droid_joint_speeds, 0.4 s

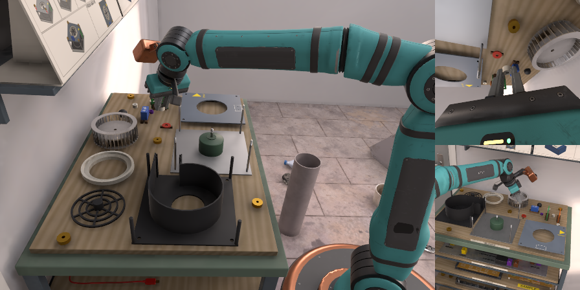R joints 15 3 96 -19 59 45, 734 -248 119, 29 -37 -88, 80 60 1, 16. Camera 528 585 560, 3 -83 -56, -99 -8 7

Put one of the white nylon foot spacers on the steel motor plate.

[0.11, -0.14, 0.08, 0.06, 0.02, -0.14, 0.90]
